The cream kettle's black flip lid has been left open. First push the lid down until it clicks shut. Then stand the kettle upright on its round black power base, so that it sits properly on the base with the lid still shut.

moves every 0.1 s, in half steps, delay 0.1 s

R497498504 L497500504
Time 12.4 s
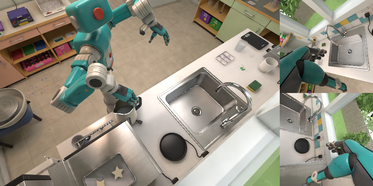C560 R486625321500600500598500483063t510492581i514569582m503570583r492570580l481569568e429624321 L520618389500600500402500517063t510508581i514431582m503430583r492430580l481431568e494606441

R497498504499500498500
R502494504503496492500
R508484503506492480500
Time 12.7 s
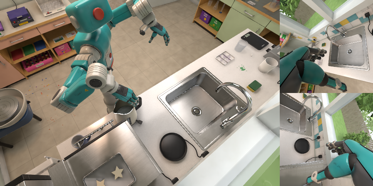C560 R486625321500600500598500483063t510492581i514569582m503570583r492570580l481569568e429624321 L520618389500600500402500517063t510508581i514431582m503430583r492430580l481431568e494606441

R515470499509488467500
R522456496511484453500
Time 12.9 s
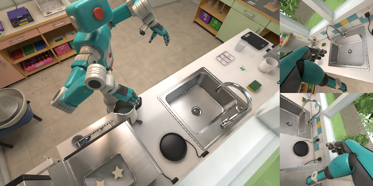C560 R488624321507600502599494485063t510492581i514569582m503570583r492570580l481569568e429625320 L520619389500600500402500517063t510508581i514431582m503430583r492430580l481431568e494606441

R525440493512480437500
R525420488513480421500
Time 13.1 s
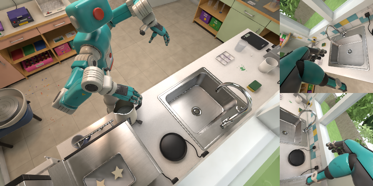C560 R491619320522597507597479490063t510492581i514569582m503570583r492570580l481569568e429627320 L520619389500600500402500517063t510508581i514431582m503430583r492430580l481431568e494606441

R519402480515484409500
R507384468514490398500e518532496 Le500502496
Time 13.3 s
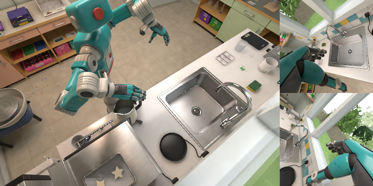C560 R494611319546587515588454495063t510492581i514569582m503570583r492570580l481569568e429630320 L520619389500600500402500517063t510508581i514431582m503430583r492430580l481431568e494606441

R491370453516498389500e531536494
R474356435521508375500e542532496
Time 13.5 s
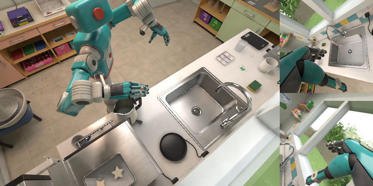C560 R496600315571567521569428495063t510492581i514569582m503570583r492570580l481569568e430633319 L520618389500600500402500517063t510508581i514431582m503430583r492430580l481431568e494606441

R455364418528520376500e547522498
R440384405536530384500e555518503
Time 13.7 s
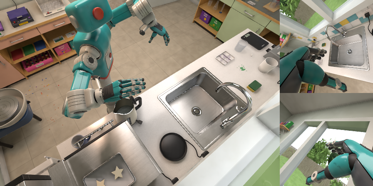C560 R495584309593528523531406488063t510492581i514570582m503570583r492570580l481569568e434636319 L520618389500600500402500517063t510508581i514431582m503430583r492430580l481431568e494606441

R429404392546540392500e562506506
R431430387559544404500e566492509
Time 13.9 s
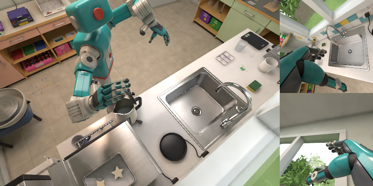C560 R489570298598485514489404475063t510492581i514570582m503570583r492570580l481569568e439637319 L520619389500600500402500517063t510508581i514431582m503430583r492430580l481431568e494606441

R439458389568542419500e568478512
R456484401578538437500e566466518 Le500498496
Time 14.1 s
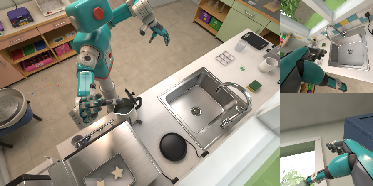C560 R482562285587451494453421461063t510492581i514570582m503570583r492570580l481569568e445637320 L520619389500600500402500517063t510508581i514431582m503430583r492430580l481431568e494606441

R475500419582530453500e561456522
R495512438586520471500e552446526
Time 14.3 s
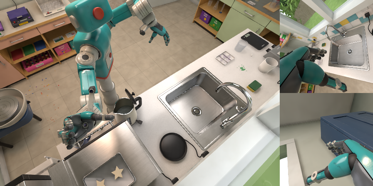C560 R477560273571437467430447451063t510492581i514570582m503570583r492570580l481569568e451633321 L520618389500600500402500517063t510508581i514431582m503430583r492430580l481431568e494605441

R507514463581512484500
R516516488575504495500
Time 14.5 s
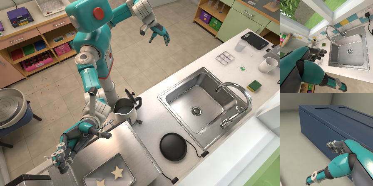C560 R476561264561443444422472444063t510492581i514570582m503570583r492570580l481569568e456628324 L520619389500600500402500517063t510508581i514431582m503430583r492430580l481431568e494606441

R520514506568496503500
R520510519559492508500
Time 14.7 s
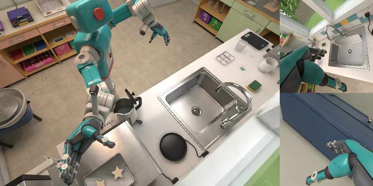C560 R478563262558460429420489440063t510492581i514570582m503570583r492570580l481569568e460622327 L520619389500600500402500517063t510508581i514431582m503430583r492430580l481431568e494606441

R518506529547490511500e505450524
R514504533538490511500e498458519
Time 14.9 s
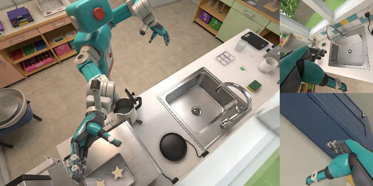C560 R481565263561478424422501437063t510492581i514570582m503570583r492570580l481569568e462616330 L520618389500600500402500517063t510508581i514431582m503430583r492430580l481431568e494606441

R507502530529490511500
R503500525519492509500
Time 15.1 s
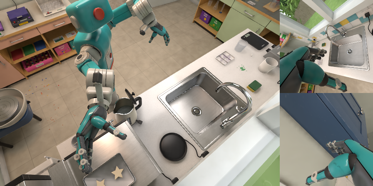C560 R483566266565491424425507435063t510492581i514570582m503570583r492570580l481569568e462612332 L520619389500600500402500517063t510508581i514431582m503430583r492430580l481431568e494606441

R501500517511494504500
R498500510
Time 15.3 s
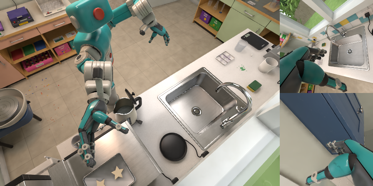C560 R484566268567499426426509433063t510492581i514570582m503570583r492570580l481569568e462609333 L520618389500600500402500517063t510508581i514431582m503430583r492430580l481431568e494606441

hold
R496500506500500500500
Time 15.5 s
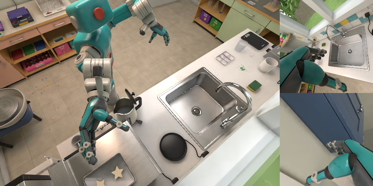C560 R484566269568501427427511432063t510492581i514570582m503570583r492570580l481569568e462609334 L520618389500600500402500517063t510508581i514431582m503430583r492430580l481431568e494606441

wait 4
R494498507
R492498511
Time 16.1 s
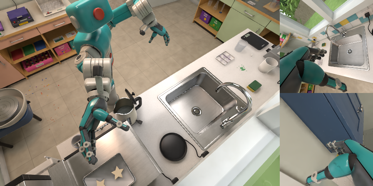C560 R484566269568501427427511432063t510492581i514570582m503570583r492570580l481569568e462609334 L520618389500600500402500517063t510508581i514431582m503430583r492430580l481431568e494606441

hold
hold
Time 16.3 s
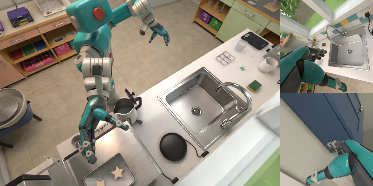C560 R484566269568501427427511432063t510492581i514570582m503570583r492570580l481569568e462609334 L520618389500600500402500517063t510508581i514431582m503430583r492430580l481431568e494606441

hold
R496502506
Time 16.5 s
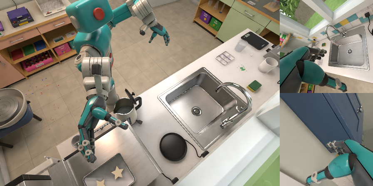C560 R484566269568501427427511432063t510492581i514570582m503570583r492570580l481569568e462609334 L520619389500600500402500517063t510508581i514431582m503430583r492430580l481431568e494606441

R496508506e504508503 L496506506e501508497
R496518506e508516507 L496518506e499518498
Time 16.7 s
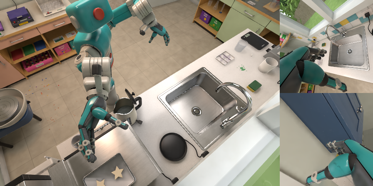C560 R484566269568501427427511432063t510492581i514570582m503570583r492570580l481569568e462609334 L520619389500600500402500517063t510508581i514431582m503430583r492430580l481431568e494606441

R498530505e511526508 L497530504e498530496
R498540505e512538507 L497540504e500538496
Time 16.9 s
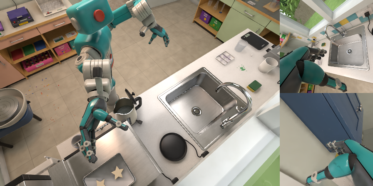C560 R484569269568501427427511432063t510492581i514570582m503570583r492570580l481569568e463611334 L520621390500600500402500517063t510508581i514431582m503430583r492430580l481431568e494607441

R496550506e515550504 L497550504e502544499
R495554504e515554504 L497552504e503548501
